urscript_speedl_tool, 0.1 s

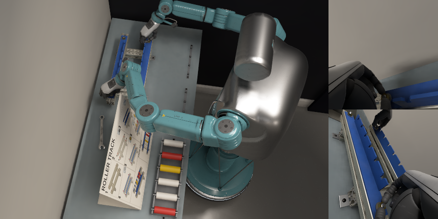R -19 1506 1080, 0 100 0, -86 0 -51, 3, tips 18 34 107, 19 59 109, 6 44 74. L -190 1503 764, 0 100 0, 93 0 37, 3, tips 17 -34 106, 18 -59 108, 6 -43 74. Base. Camera 2365, 4 91 42, 100 -4 0

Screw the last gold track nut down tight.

speedl(in_tool([-0.008, -0.005, -0.002, 0.00, 0.10, 1.98]), a=5) # right
rq_move(255) # right
set_thumb([-0.001, 0.057, -0.029]) # right
set_index([0.010, -0.052, -0.029]) # right
set_middle([0.000, 0.000, -0.020]) # right
speedl(in_tool([0.000, -0.004, -0.001, 0.01, 0.00, 1.72]), a=5) # left
rq_move(254) # left
set_thumb([0.000, -0.067, -0.029]) # left
set_index([0.010, 0.062, -0.029]) # left
set_middle([0.000, 0.000, -0.020]) # left
set_base([0.000, 0.000, 0.00])
